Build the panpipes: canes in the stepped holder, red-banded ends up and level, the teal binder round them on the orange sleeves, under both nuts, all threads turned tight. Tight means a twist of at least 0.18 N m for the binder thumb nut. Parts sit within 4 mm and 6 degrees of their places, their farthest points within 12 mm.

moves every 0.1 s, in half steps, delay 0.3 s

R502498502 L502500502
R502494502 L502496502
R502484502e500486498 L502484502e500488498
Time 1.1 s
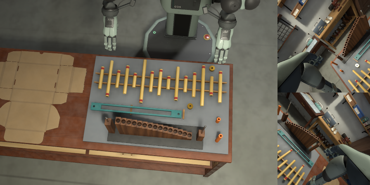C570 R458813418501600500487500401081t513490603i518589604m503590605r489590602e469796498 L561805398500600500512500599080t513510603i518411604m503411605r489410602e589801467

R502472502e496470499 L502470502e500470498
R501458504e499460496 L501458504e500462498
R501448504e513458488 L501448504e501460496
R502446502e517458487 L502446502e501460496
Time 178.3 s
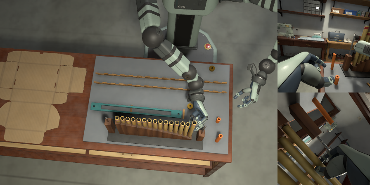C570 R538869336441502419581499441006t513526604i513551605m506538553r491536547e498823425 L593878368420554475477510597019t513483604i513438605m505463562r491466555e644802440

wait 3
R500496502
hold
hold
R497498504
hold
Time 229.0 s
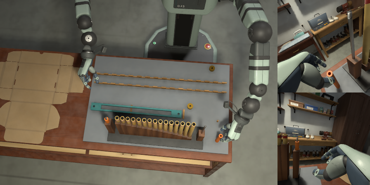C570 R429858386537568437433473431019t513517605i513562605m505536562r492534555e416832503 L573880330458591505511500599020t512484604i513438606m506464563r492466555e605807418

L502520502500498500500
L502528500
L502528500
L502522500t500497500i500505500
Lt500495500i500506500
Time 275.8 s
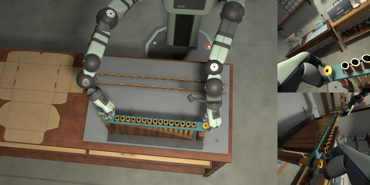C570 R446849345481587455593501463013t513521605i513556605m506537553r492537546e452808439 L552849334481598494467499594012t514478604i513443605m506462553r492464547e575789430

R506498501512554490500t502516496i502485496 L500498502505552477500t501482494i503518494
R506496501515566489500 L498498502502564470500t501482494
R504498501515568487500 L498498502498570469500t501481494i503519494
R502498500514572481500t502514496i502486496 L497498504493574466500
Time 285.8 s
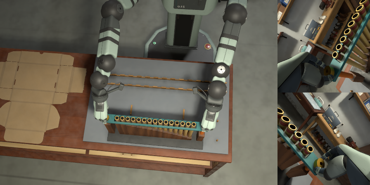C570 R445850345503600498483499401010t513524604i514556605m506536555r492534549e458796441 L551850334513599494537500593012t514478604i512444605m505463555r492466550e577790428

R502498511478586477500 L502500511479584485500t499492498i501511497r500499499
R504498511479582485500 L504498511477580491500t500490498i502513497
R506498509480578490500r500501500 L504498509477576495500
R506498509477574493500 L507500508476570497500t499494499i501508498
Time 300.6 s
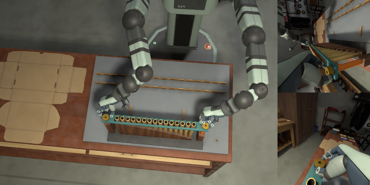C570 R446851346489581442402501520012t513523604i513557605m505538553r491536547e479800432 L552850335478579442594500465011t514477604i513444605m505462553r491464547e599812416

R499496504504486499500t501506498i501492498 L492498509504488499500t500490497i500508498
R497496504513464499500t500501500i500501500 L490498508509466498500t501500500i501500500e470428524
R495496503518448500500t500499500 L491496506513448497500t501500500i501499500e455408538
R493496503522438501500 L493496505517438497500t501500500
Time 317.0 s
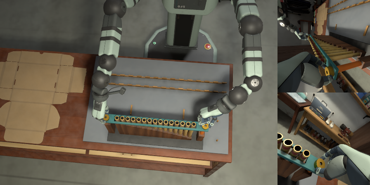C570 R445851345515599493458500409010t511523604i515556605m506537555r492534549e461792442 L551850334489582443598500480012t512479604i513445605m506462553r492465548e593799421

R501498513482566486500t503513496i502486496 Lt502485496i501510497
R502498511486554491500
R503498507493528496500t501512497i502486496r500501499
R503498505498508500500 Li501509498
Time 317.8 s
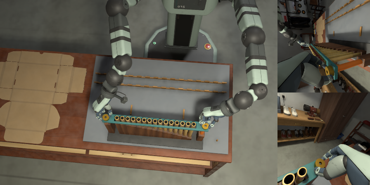C570 R445851345517591462408500460011t513523604i512556605m506538553r492536547e464791442 L551850334479579443594500465012t513478604i513444605m506462553r492464547e599812416

L492498509511456496500t500501500i500499500m500500501e460416533
L494496507515444497500
L495496503521434498500t501499500i500498500
Rt501511497i502487496 L496496501524428501500t501499499i500498500
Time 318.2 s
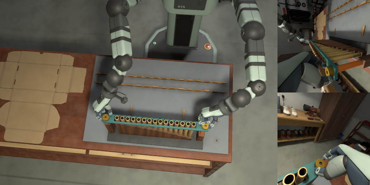C570 R445851345517591462408500460011t513523604i512556605m506538553r492536547e464791442 L551850334487581443598500478014t512480605i513444605m506462553r492464547e597805418

L496496499523424505500t501502499i500496500
L498496498523420509500t501503499
L503498496522416513500t500504500m500500501r500501501
Rt501513496i502487496 L505498497521414519500i500498500m500501505r500501504
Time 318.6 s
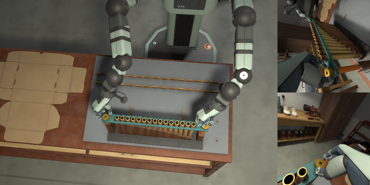C570 R445851345517591462408500460011t513523604i512556605m506538553r492536547e464791442 L551850335512589457596500527016t512481604i513442605m506462553r492464547e586791426

Ri502486496 L507496497521412527500t500501501m500500505r500502505
Rt501514496 L507496497519412535500m500500505r500502505
Rt501515496i503485496 L509500498515412538500t500499500m499500505r500501504
L510500500508412540500r500500503
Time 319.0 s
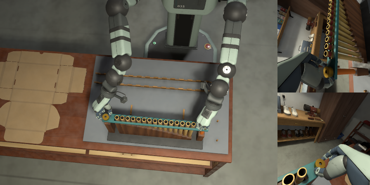C570 R445851346517591463409501459012t513522604i512556605m506538553r492536547e464791441 L551850335520597484561500579021t513485604i513438605m506463556r492465549e577789429

L509498504502414541500r500500502
Rt501514496 L507498506496420538500m500500501
Rt501513497i501486496 L507498506491424533500t500499500r500500501
Ri501487496 L505500505488428528500t500496500i500504500
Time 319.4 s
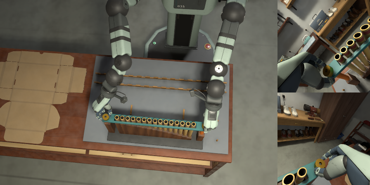C570 R445851346517591463409501459012t512522604i513556605m506538553r492536547e464791441 L551850335494600500498500600021t513484604i513438605m505463562r492466554e576790429

Rt501512497 L503502507487432524500
Rt502511497i502488496 L502502509486436518500t500496500
Ri502489497 L503500507487444512500t500497500i500499500
Rt501510497 L501498504498488502500t500497500
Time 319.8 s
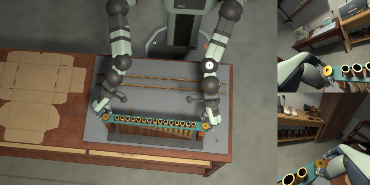C570 R445851345517591463409501459012t512522604i513556605m506538553r492536547e464791441 L551850335475595483444500583018t513482604i513439605m505463562r492466555e573789431

Rt501512497 L502498500508538491500t500499500
Rt501514496i501488496 L507498497514568482500t500497499i500506499
Rt502515496i502487496 L505496497516580475500t501491498i501513498m500500498r500500498
Rt502514496 L498496498513586466500t501484495i502519495m500500497
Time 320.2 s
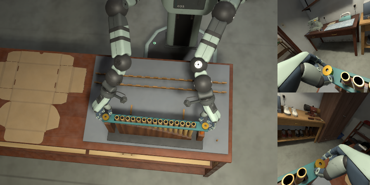C570 R445851345517591463409501459012t512522604i513555605m506538553r492536547e464791441 L551850335475593473428500569015t513478604i513438605m505463562r492466555e568791432

Ri502485495 L494498499510592461500t501483495i502518495r500500497
L493498503503594456500t501482494i502518494m500500497
Rt502514496 L493498505495594456500r500500498
L492498507488590459500m500500497r500500498
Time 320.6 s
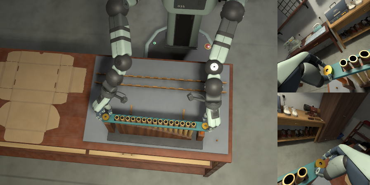C570 R445851346517591463409501459011t512523604i513556605m506538553r492536547e464791441 L552850334487599497481501598010t513476604i513442605m505463560r492466554e575789430

L494498509485584466500r500500498
L496498511483578474500
L496498511482568480500m500500498r500500498
L496498509488542489500
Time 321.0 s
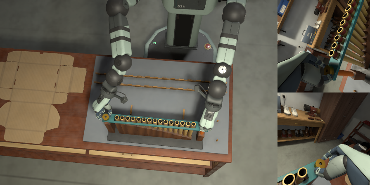C570 R445851345517591463409501459011t512523604i512556605m506538553r492536547e464791441 L551850334517598490548500588010t513475604i512442605m505463557r492466551e576790429

L496498507496516497500
Lm500499498r500499498
L497498505500500500500
L497498505500496502500t502486496i503515496r500499499
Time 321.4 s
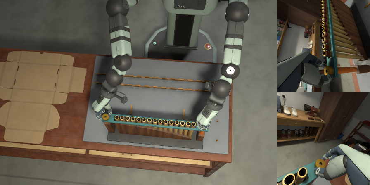C570 R445851345517591463409500459011t512523604i512556605m506538553r492536547e464791442 L551850334522594473579500561010t512476604i512443605m505463555r492466549e579789429

L497496505507474508500t501495499i501506499m500501501r500500501
L500496502515446515500t500501500i500499500r500501501
L502496500517428524500r500501501
L504496499518418530500i500499500
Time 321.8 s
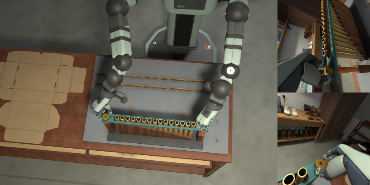C570 R445851345517591463409501459011t512523604i512556605m506538553r492536547e464791442 L551850334522594474577500563011t512476604i513442605m505462553r492465547e579789429

L508498500515412538500t501500500i500499500
L512500501509408545500t501502500i500498500
Rt502516496i503484495 L514500503501406545500t500503500i499497500
L509498504495406544500t501500500i500499500m500500508r500500507
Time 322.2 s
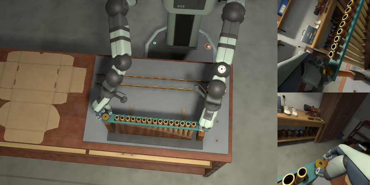C570 R445851345517591463409501459011t512523604i512556605m506538553r492536547e464791442 L551850335511599496533500594013t512478604i512440605m505463554r492466549e576790429

L505498507488410538500i501502500
L504500509486416530500t501492499i501509499m500500505r500500504
Rt502515496i502485495 L504502509483424521500t500499500i500502500m500500502r500500502
L503500507485436515500i500501500m500500501
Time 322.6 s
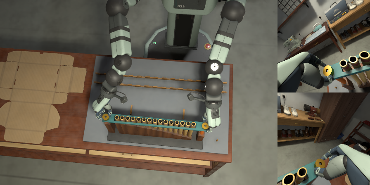C570 R445851346517591463409501459011t512523604i513556605m506538553r492536547e464791441 L551850335480598492463500593016t512479604i512438605m505464558r492466552e575789430

Rt502514496i502486496 L501500504495480505500t501493499i501507499m500500499r500500499
Rt502513496 L502498500508532493500t502485496i502515496m500500497r500500497
L504498499513560486500t502483494i502519494
L503498496514566481500t501483494i502520494m500500497r500500498
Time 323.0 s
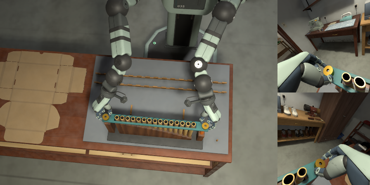C570 R445851346517591463409501459011t512523604i513556605m506538553r492536547e464791441 L551850335476592469423501563013t512477604i513440605m505464562r492466555e568791432

L500496498514570474500m500500497r500500498
L498496500511574470500i503518495r500500498
L496498499505578466500m500500497r500500498
L494498501502582462500
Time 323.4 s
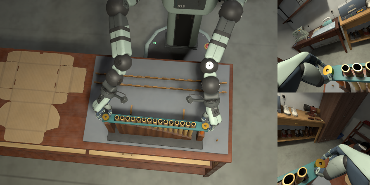C570 R445851346517591463409501459011t513523604i513556605m506538553r492536547e464791441 L552850335478597489456500590009t514475604i512442605m505464558r492466552e573789431

L493498505497586458500m500500498r500499498
L492498509488590459500
L494498511483590464500
L494500511480590469500t498483494i503519494m500499499r500499498
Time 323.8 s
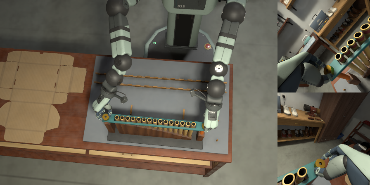C570 R445851346517591463409500459011t512523604i513556605m506538553r492536547e464791441 L552850334503600499515500599009t514475604i512442605m505464555r492466550e576790429

L495500513478588477500
L497500514479586483500
L498500512478584489500t496484495m500499499r500499499
L500500510477580493500
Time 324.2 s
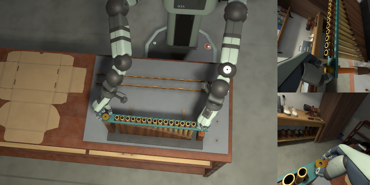C570 R445851345517591463409501460011t512523604i513556605m506538553r492536547e464791442 L552850334522595476574500568009t516474604i512441605m505463554r492465548e578789429

Rt503514496i502485495 L502500511476574497500
L505500503475570501500t496483494i503514495
L504502501481564504500t495484495i503512496
L502502500485558503500t496487496i502510497
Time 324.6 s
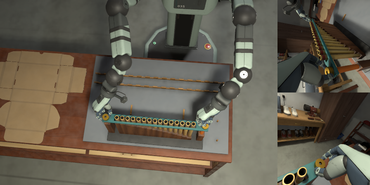C570 R445851346517591463409500459011t513523604i514556605m506538553r492536547e464791441 L551850336507587451599499513010t515476604i513445605m505462553r492464547e586791426

Ri502483494 L501502496493524503500t497494499i500502500
Ri502482494 L495502495504478501500t499501500i499496501
Rt502513496i502481494 L490500498513448499500t498503501i498498501e461428531
Rt502514496i502480494 L491500496523430499500t498503500i499497500
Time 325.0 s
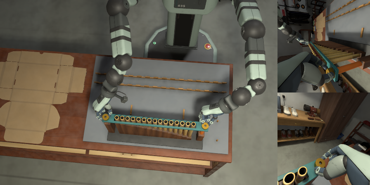C570 R445851346517591463409500460011t513524604i514557605m506538553r492536547e464792441 L551850336482580443595499470007t519474604i514448604m505462553r492464546e597805418

L495502495528418502500i499498500
Ri503483494 L499500496527410508500t499501500i500497500
Rt502514496i502485495 L501496496524406511500t495500500i500500501m500501510r500502509
Rt502513497i502486496 L500496498523410515500t495499500i500500501
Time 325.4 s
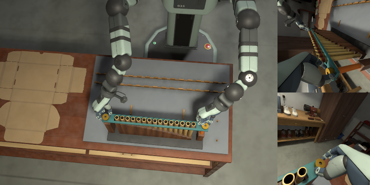C570 R445851345517591463409500459011t513523604i513556605m506538553r492536547e464792441 L550850335505587451600500509013t518479604i513444604m505462553r492464546e590794423

L503496496521416519500t497491498i501508498m500501507r500501506
Rt502512497i502487496 L507498497518426522500t500484495i502516495m500500499r500500499
Ri502488496 L506498499513448517500t502481494i503518494
Rt502511497 L505498503500500500500
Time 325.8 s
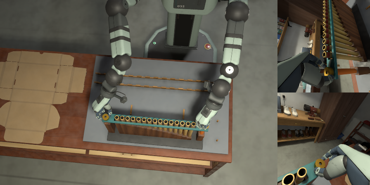C570 R445851345517591463409501459012t513522604i513556605m506538553r492536547e464791441 L550850335521595478572500570013t513479604i513442605m506463561r492466554e579788429

Ri502489497 L505498505487548483500i502517495m500500497r500500498
Rt502512497i502488497 L505500507480572477500r500500498
Rt502514496i502486496 L505500507477582481500t499484495i502518494m500500497r500500498
Ri502485495 L507500508477590485500
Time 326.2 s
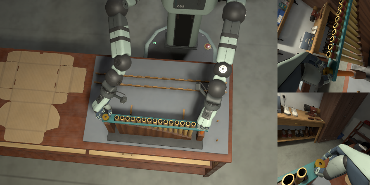C570 R445851345517591463409501459012t513522604i513555605m506538553r492536547e464791441 L550850335519597487557500582009t514475604i514444605m506463559r492466552e577789429

R504498503 L509502508476594489500t493486496m500500498r500499498
L512502502471592494500t496486496i502514496m500500498
L512502501467586499500t495488496i502512496r500499498
L511504496475574503500t494489497i501509497m500499498
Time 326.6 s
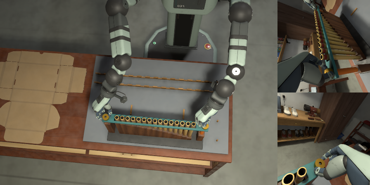C570 R445851346517591463409501459011t513523604i513556605m506538553r492536547e464791441 L550850336515590460594499534004t519472603i513447604m506463555r492466550e582789428

L507504495483562505500t492496499i501503499r500499499
L508506493487538503500t490500501i500501500m500499500
L506506493t490499500m500500501
L500506498496504501500t489503502i500501500r500500501
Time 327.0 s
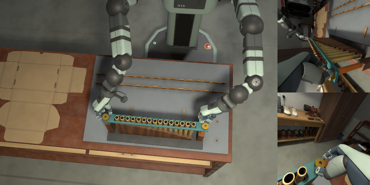C570 R445851346517591462409500459011t513524604i513557605m506538553r492536547e464792441 L551850336487582444597500476000t524469602i513450604m506463553r492465548e595800420

Rt500512496i502482494 L498506498t489505502i500501500m500500502r500501502
Lt489506502i500499500m500500503
Rt500509498i501487497 Lt491506503m500501502r500501502
Rt501503499i501496499 Lt490510503i500496501m500501503r500501503
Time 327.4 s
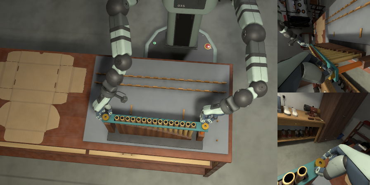C570 R445851346517591462409500459011t513524604i513557605m506538553r492536547e464792441 L552850336480580443594500466000t524467601i513448604m506463554r492464548e599810416

Rt501500500i501500500 Lt490515503i500493501m500501503r500501504
Rt501499500i501501500 Lt490516503i500491501m500501504r500501505
Lt489515502i499493500
Rt500499500i500501500 Lt491510500m499499504
Rt501497500i500503500 Lt497503500i500498500r500500501
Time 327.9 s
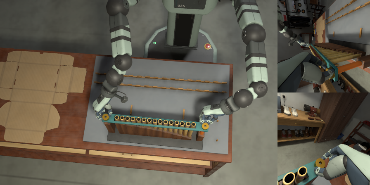C570 R445851346517591463409500459012t513523604i513558605m506538553r492536547e464792441 L552850336480580443594500466005t524471603i513444605m506464557r492466552e599811416

Rt500494500i499504500m500499503r500499503
Rt500494500m500500505r500499504
Rt499496500m500500505r500499504 Lt501499500
Rm499500505r500499505
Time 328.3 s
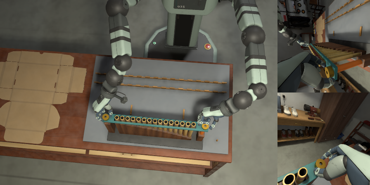C570 R445851345517591463409501459015t513521604i514560605m506538553r492536547e464791442 L551851334479579443594500465023t512486605i512437605m505464562r492466555e599811416

Rm499500504r500499504
R502498502502496500500m500499504r500499504 L499498506502496500500
R500496502505476503500m500500502 L494498507506476499500
R498496500511458506500 L492496507511456498500
